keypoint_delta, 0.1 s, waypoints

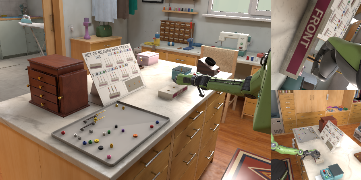R 299 477 1457, -5 18 98, -100 -4 -5, 0, tips 19 37 106, 19 54 108, 7 45 64, -10 42 57. Base. Camera 551, 1 36 93, 100 -4 0

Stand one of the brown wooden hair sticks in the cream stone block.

R502498497501500500492500499t500497500i500503500r500498501 B500500500
